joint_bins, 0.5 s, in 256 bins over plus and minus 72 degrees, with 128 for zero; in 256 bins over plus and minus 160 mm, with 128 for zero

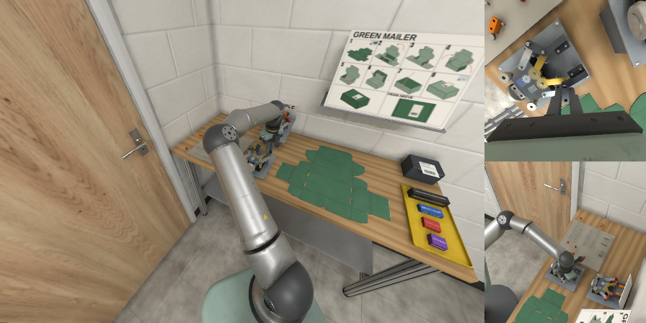R joints -14 57 -72 83 55 78 108, 572 -246 82, 0 0 -100, 21 -98 0, 14. Torso joints 480. Base. Head -21 44. Camera 9 121 627, 67 -26 -69, -36 -93 0

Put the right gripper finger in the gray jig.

128 129 129 129 129 126 127 0 128 128 128 128 128 128
